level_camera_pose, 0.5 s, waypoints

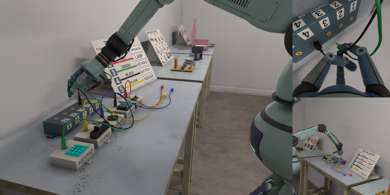R -277 266 831, -68 65 -35, -57 -76 -31, 18, tips 0 28 101, 12 2 146, -11 2 146. Base. Camera 378, 0 33 94, 100 0 0
R431566458432565465443424469018t500500500i500500500m500500500 B500500500

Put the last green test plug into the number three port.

R433571457432565465443424469003t500500501i485498493m515498493 B500499500
